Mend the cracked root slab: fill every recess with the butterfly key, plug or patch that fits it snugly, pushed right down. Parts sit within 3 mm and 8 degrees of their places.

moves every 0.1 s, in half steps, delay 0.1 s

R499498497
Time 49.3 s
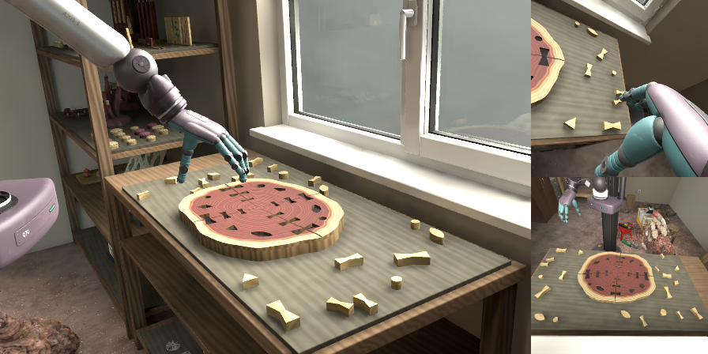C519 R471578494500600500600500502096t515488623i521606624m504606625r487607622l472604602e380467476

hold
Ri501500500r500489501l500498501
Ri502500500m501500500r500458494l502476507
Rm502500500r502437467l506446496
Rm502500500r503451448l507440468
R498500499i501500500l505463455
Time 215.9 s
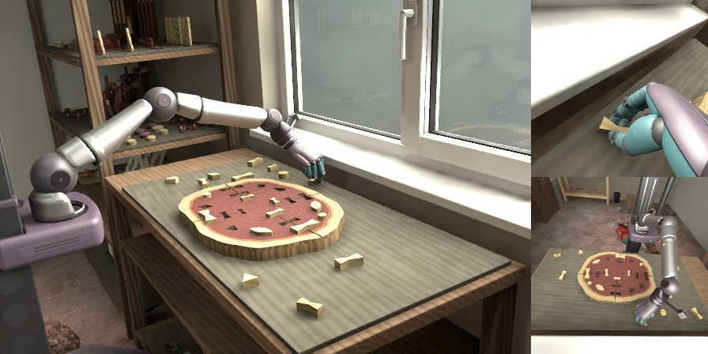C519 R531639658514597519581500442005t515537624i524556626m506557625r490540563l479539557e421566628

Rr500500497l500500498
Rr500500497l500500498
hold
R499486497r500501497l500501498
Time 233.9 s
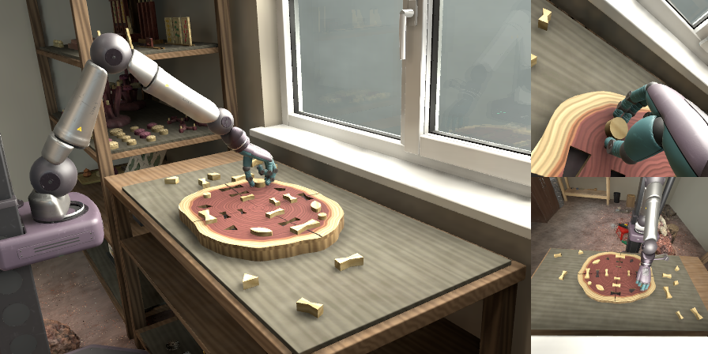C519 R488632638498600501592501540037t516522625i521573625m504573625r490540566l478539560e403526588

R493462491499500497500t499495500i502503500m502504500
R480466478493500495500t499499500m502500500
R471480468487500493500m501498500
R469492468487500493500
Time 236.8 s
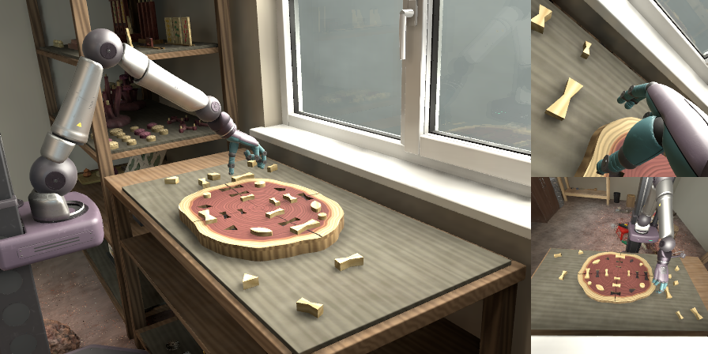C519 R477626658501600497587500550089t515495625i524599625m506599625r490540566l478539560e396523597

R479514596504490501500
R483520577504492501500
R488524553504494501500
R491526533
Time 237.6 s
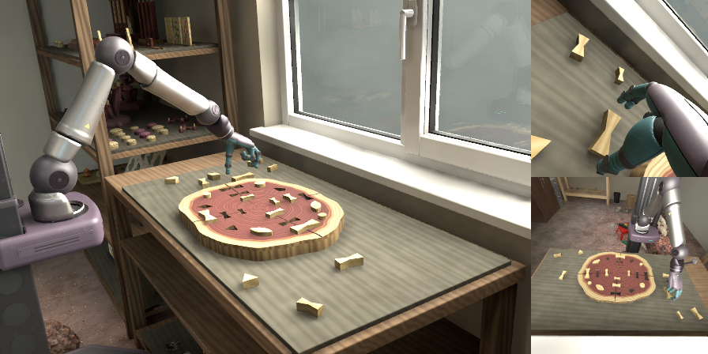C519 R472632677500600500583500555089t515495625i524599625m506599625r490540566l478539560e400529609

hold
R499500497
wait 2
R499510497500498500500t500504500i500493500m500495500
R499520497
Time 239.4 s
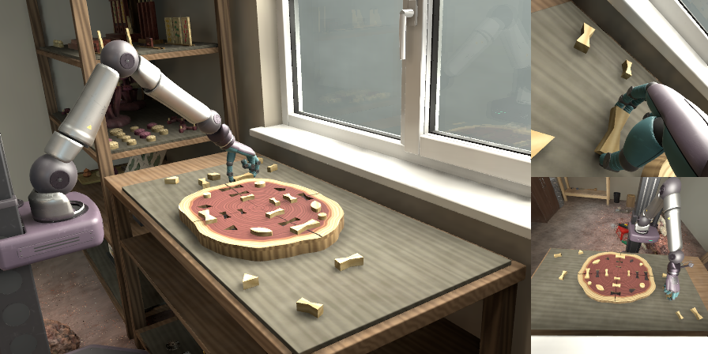C519 R472639677500600500583500556067t515504624i524585625m506586625r490540563l479539557e401531612

Rr500500497l501500498
Rr500500497l500500498
R499484497r500500497l500500498
R499462497
R498436493t502524499r500501497l500501498
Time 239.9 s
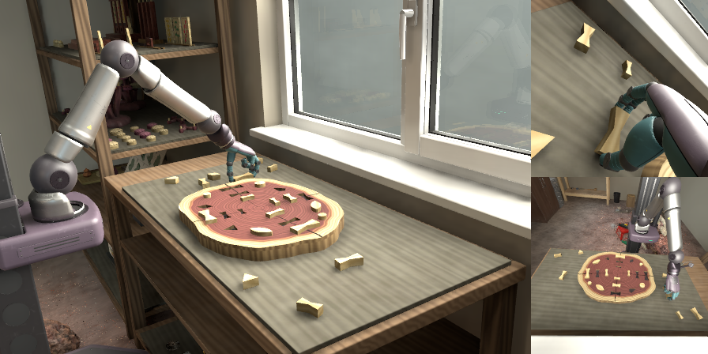C519 R472639677500600500583500556066t515503624i524585625m506585625r490540560l479540554e401531611

R496422486500502500500
R495424473500504500500
R493440453500506500500r499501499l500501498
R488460432500508500500
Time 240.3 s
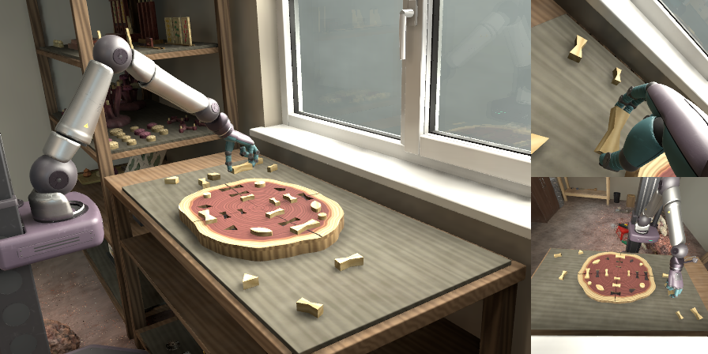C519 R472628676500600500583500555066t515503624i524585625m506585625r490541557l479541552e398527606

R485478410500510500500
R482490394499510502500r500502499
R483498386499512502500
R483500388499512502500
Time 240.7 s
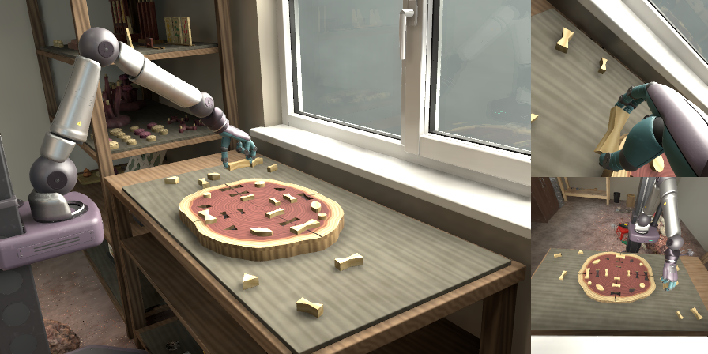C519 R470623661500600500586500550066t515503624i524585625m506585625r490543556l478542551e391520596

R482504394500512500500
R483508405500510500500
R486514419500508500500
R488518438499506502500
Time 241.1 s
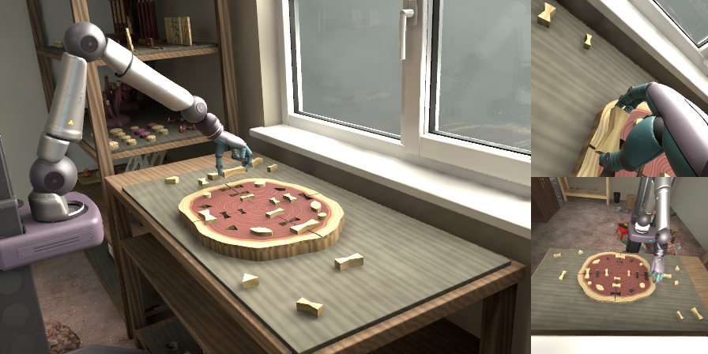C519 R468624645500600500589500545066t515503624i524585625m506585625r490543556l478542551e387518591

R491522459497504501500
R496520475
R498518487
hold
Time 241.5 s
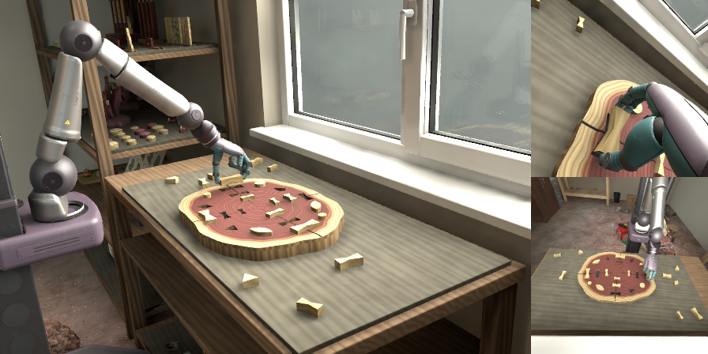C519 R466627637499600499590501543066t515503624i524585625m506585625r490543556l478542551e386517589

R499506497
hold
R498500499
hold
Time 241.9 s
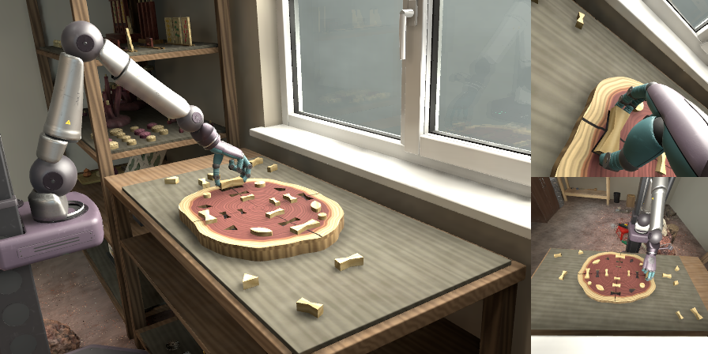C519 R466629637499600499591501543066t515503624i524585625m506585625r490543556l478542551e387518589

hold
R499502497
R499508497501500498500
R499512497
R498514499
R499518497
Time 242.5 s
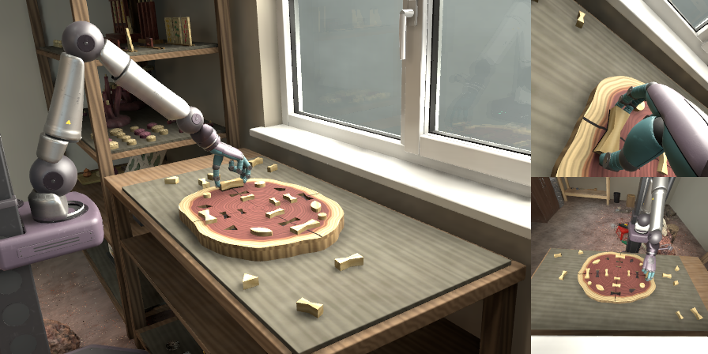C519 R466630637500600499591501543066t515503624i524585625m506585625r490543556l478542551e387518590

R498520499
R498518499
hold
hold
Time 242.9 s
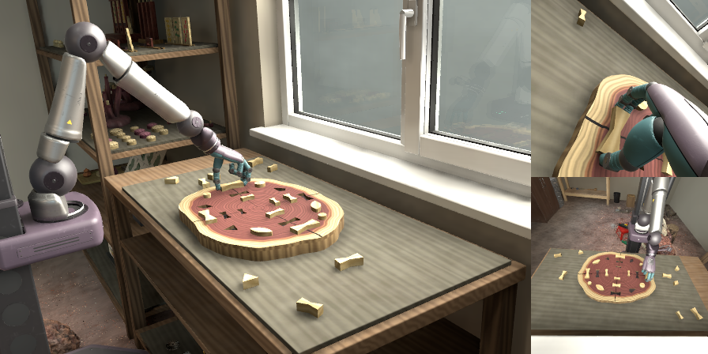C519 R466632637500600499590500543066t515503624i524584625m506585625r490543556l478542551e388518591

hold
R499504497t501518500i500491500m500493500
R499500497t500506500i500497500m500497500
R499498497t500499500i500501500m500501500
R499494497t500497500i500503500m500503500
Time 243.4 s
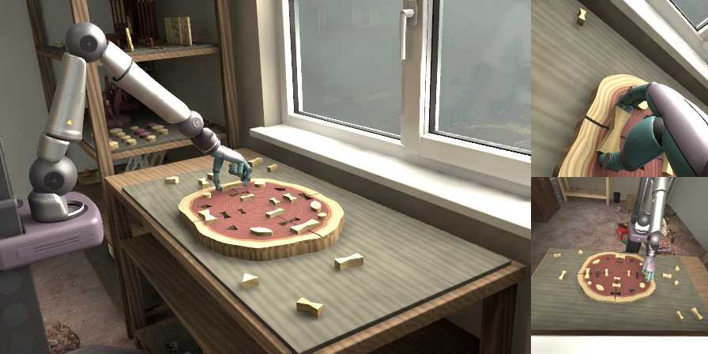C519 R466632637500600499591500543067t515503624i524585625m506585625r490543556l478542551e388518591

R499480497t500495500i500505500m500505500
R497464497t500495500i500509500m500508500r500498504l500499504
R485460488497500501500t500499500i500506500m500506500r500499503l500499503
R471468479493500502500t500502500m500503500r500498506l501498505
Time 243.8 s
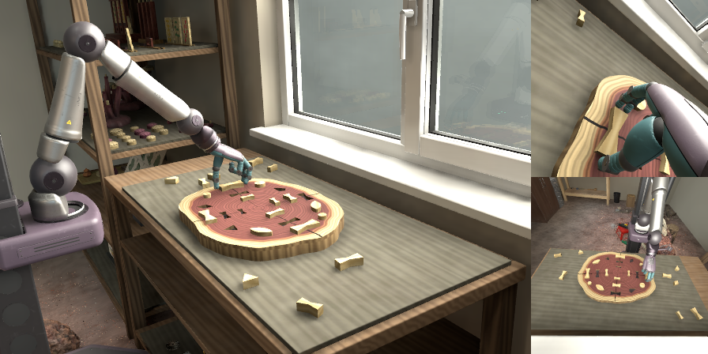C519 R466629637500600499591500542081t515497624i524593625m506593625r490542558l478541553e385517589

R455482465490500503500t500503500r500499504l500500503
R448492460488500504500r500500504l500500503
R453500464490500503500r500500502l500500502
R467506473492500504500r500500502
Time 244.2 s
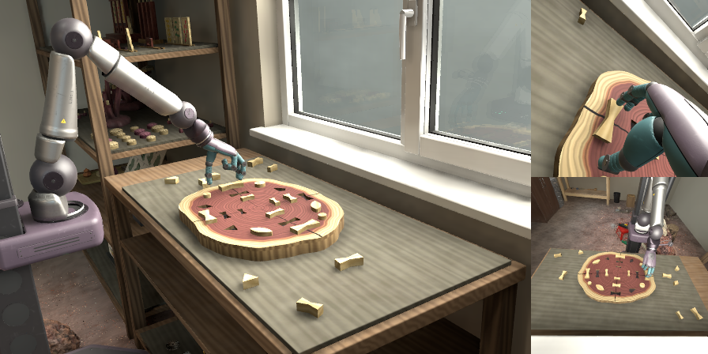C519 R461626632499600495590503542079t515500624i524594625m506594625r490541563l478540557e380515587

R482510485r500500502l500500501
R492512493r500500502l501500501
R497512497r500499501
R499516497r500499501
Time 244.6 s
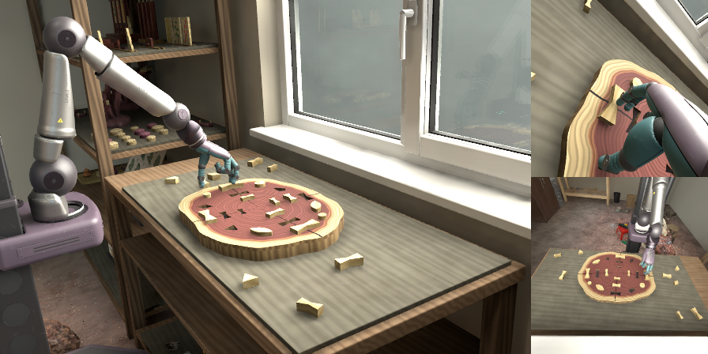C519 R457627629497600491590506542079t515500624i524594625m506594625r490541565l478540558e377514587

R497524497l500499501
R495536496
R495536496
hold
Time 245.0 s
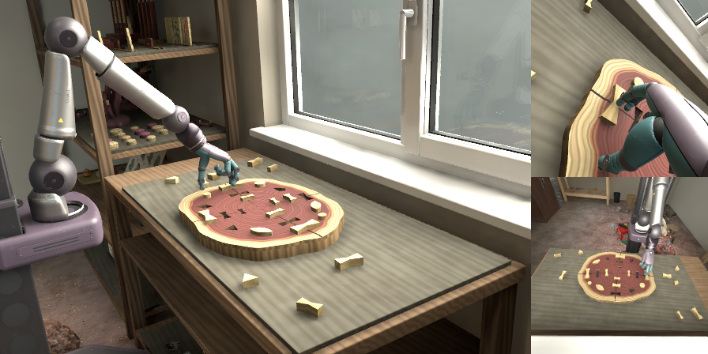C519 R457629629499600493590504542079t515500624i523593625m506594625r490540566l479539559e378515588

hold
Ri501501501
hold
hold
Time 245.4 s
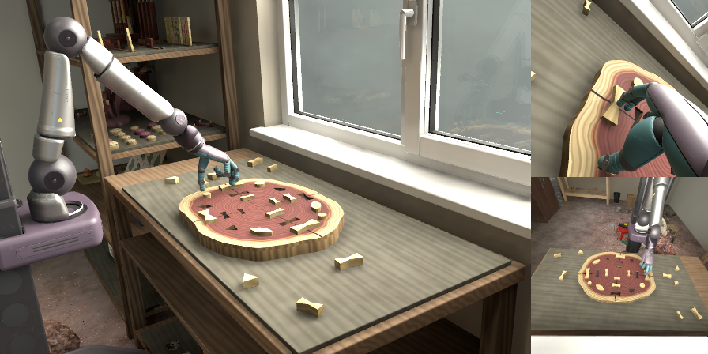C519 R457629629501600494591501543079t515500624i523593625m506594625r490540566l479539559e378515588

R495508496t500512500i501487500m500488500
R494490498i501488500
R494482504t500512500i501487500m500488500
R494478517496496505500t500510500i500487500m500495500
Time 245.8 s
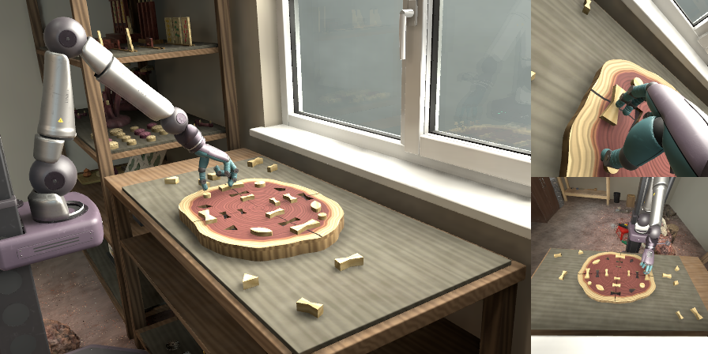C519 R456629629499600493591504542060t515510624i524586625m506583625r490540566l479539559e377515588

R494480540499492502500t500503500i500495500m500495500
R491486562502488501500t500502500i500495500m500495500e511502506
R486492588502486501500t500499500i500499500m501500500e517506517
R483496608504482499500t500506499i500497500m500498500r500500499l500500499
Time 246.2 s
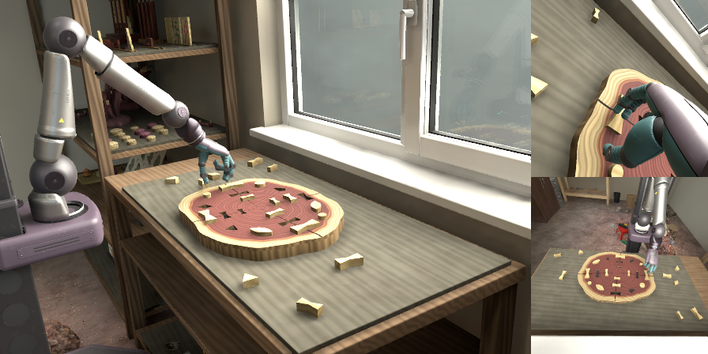C519 R455626636498600492588505546046t515516624i524577625m506577625r490540566l479539559e377514587

R480498622506480500500t500502500i500499500r500501500l501500500
R480500627507478498500t500507499i500496499m500496499r500500499l500500499
R480498629507478498500t500499500i500500501m500499500r500500501l500500501
R480498627507478498500i500501500
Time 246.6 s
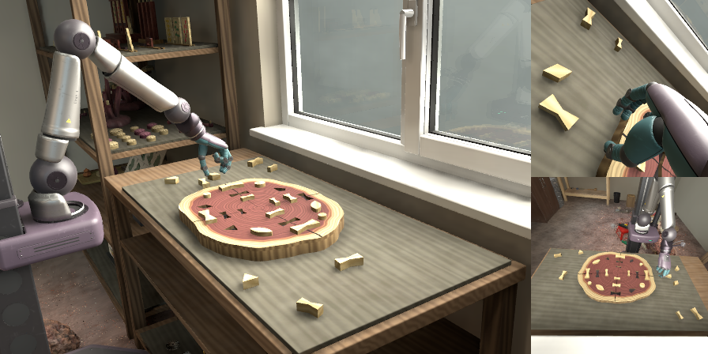C519 R452626658499600495582503557038t515521624i524574625m506575625r490540566l478539559e382517594

R480502622507480498500m500501501
R481506614506482500500
R485514596506484500500r500500499
R487520578504486499500
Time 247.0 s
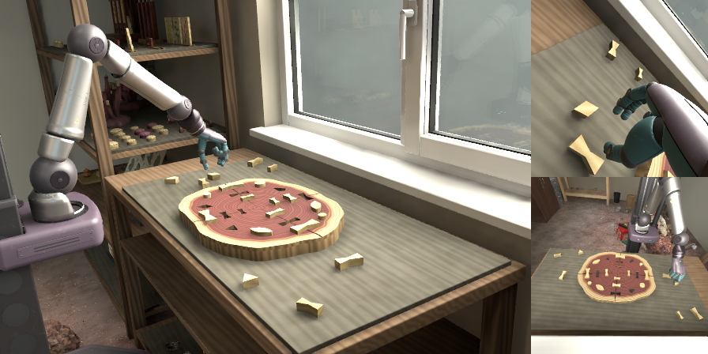C519 R449626676500600498576501565042t515518624i524576625m506576625r490540567l478539560e386520600

R492524552504490499500
R494526534
R498522516
R498518506
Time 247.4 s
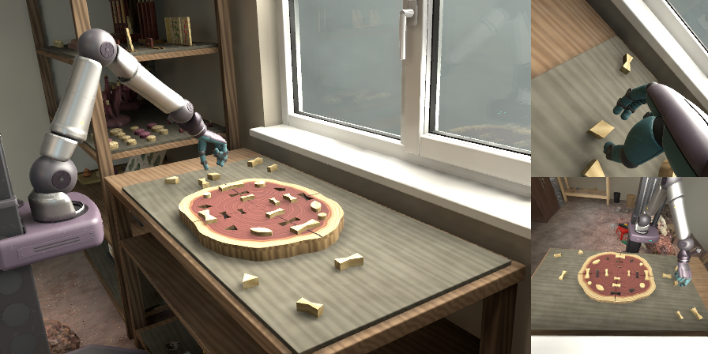C519 R448631685500600500572500569042t515518624i524576625m506576625r490540566l478539560e390524608

hold
hold
hold
hold
R499510497500498500500t500504501i500496501m500495500
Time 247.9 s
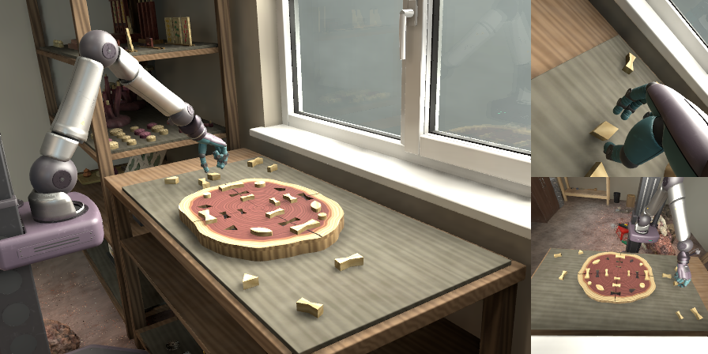C519 R447632686500600500572500569042t515518624i524576625m506576625r490540566l478539560e390524609

R499520497
R499530497t500505500i500495500m500495500
R499532497t500506500i500493500m500495500
R499526497t500506500i500494500m500495500
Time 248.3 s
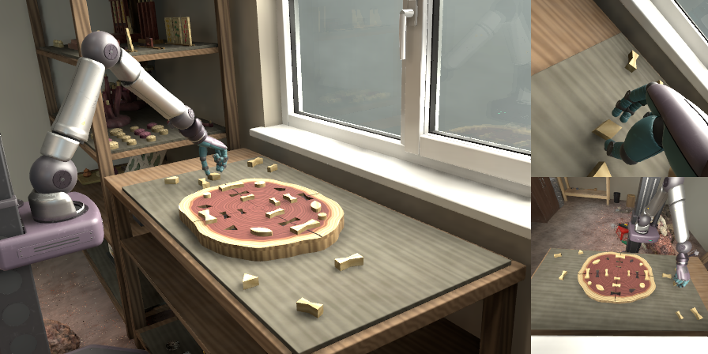C519 R447636686500600500572500570033t515523625i524571626m506570626r490540566l478539560e390525610

R501518498t500505500i500494500m500495500
Rt500505500i500494500m500495500
Rt500501500i500496500m500494500
Rt500508498i499496499m500497499l501500499
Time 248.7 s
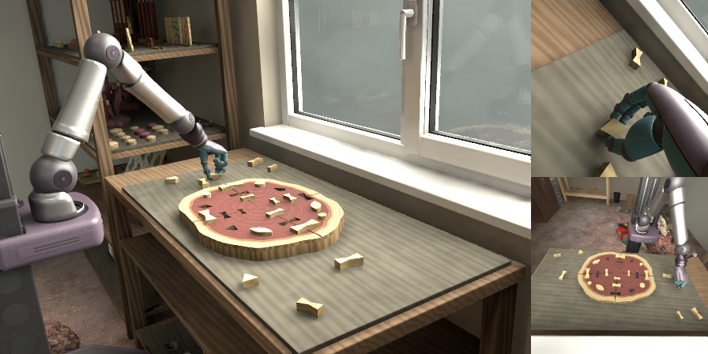C519 R447639686500600500572500570022t515526625i524564626m506564626r490540566l478539560e391526613

Rt501517495i499493497m500494497r500500497l501500497
Rt502524492i498490496m500492495
Rr500500497l501500497
Rt502523493i498488497m499489496r500500497l501500497
Rr500500497
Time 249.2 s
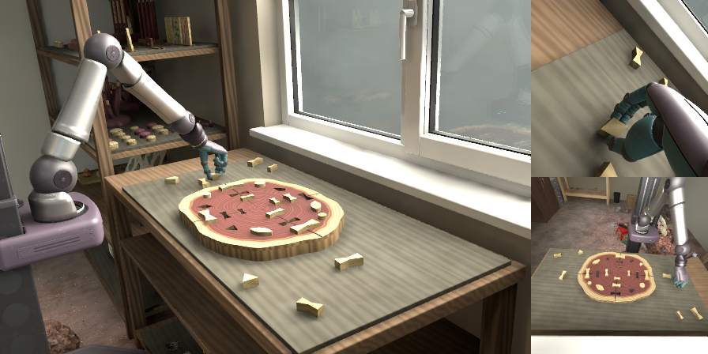C519 R447639686500600500572500570020t515529624i523564625m507564625r490540562l479539556e391526613

Rt503522493r500500497l500500498
Rr500500497l500500498
R499486496
R499462496r500501498l500501498
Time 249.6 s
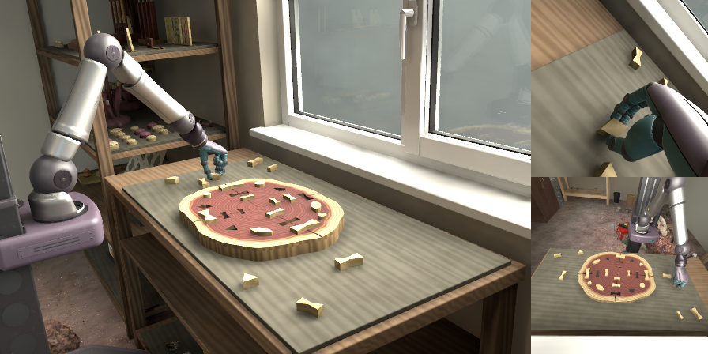C519 R447639686500600500572500570020t515529625i523564626m506564625r491540559l479539554e391526613

R501438492
R505420485
R512424466500498500500r499501499l500501499
R518438445
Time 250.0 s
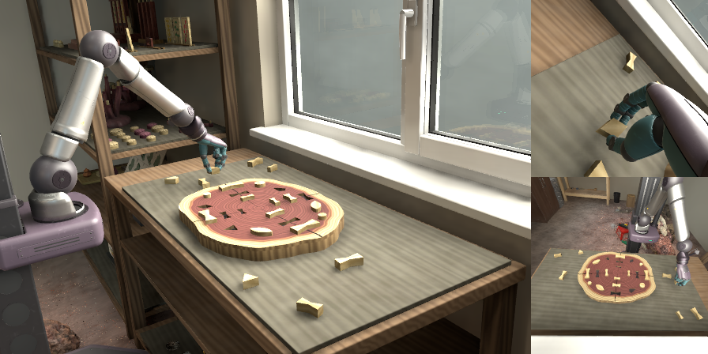C519 R448631685500600500572500570020t515529625i523564626m506564625r491541557l479540552e390524607

R523460417500496500500
R529478389500494500500i499488496m500490496r500502499l500501500
R530492368500492500500
R527496359500492500500
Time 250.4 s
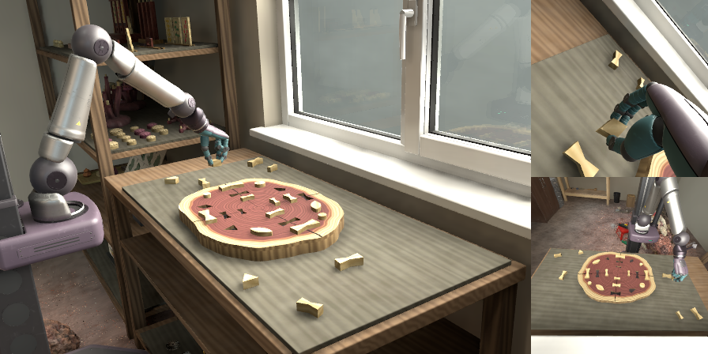C519 R451623674500600500570500571020t515529625i524564626m506564625r490542556l478541551e390520595

R520498354500492500500
R512498353500492500500e495498377
R506500351500492500500
R500500351
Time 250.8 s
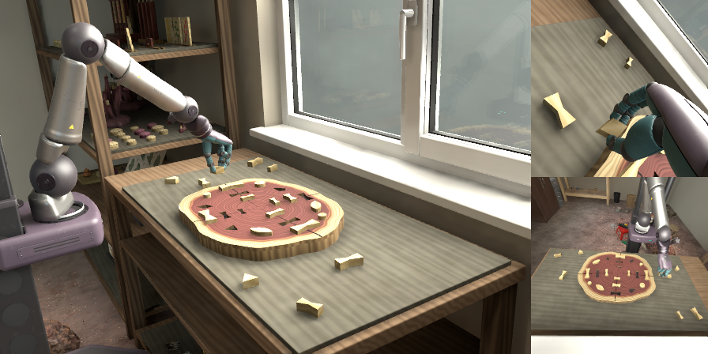C519 R455623651500600500567500574020t515529625i524563626m507564625r490543556l478542551e390518577

R493498351500494500500
R487498351500494500500
R484500354500494500500
R481502362500494500500
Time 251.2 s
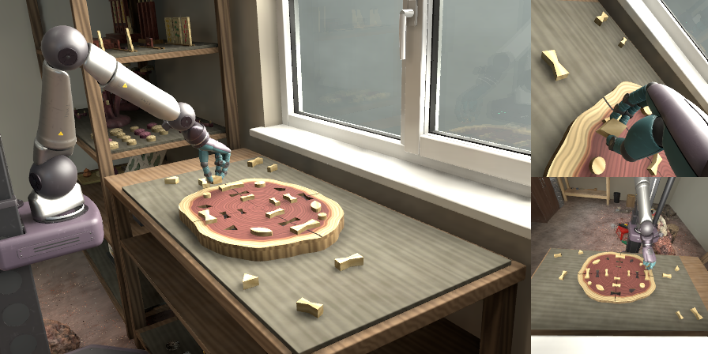C519 R455623627500600500564500577020t515529625i524563626m507564625r490543556l478542551e386519557

R480508378499494502500
R479512399
R482518424
R486522448500498500500
